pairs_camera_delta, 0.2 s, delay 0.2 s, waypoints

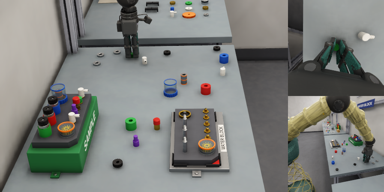R -47 -174 1831, 6 85 52, -6 52 -85, 14. Camera 1684, -5 -85 -52

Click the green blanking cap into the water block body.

position x=-1 y=-12 z=-19 rotation rx=+0.1 ry=+0.3 rz=-0.3 grip=-7
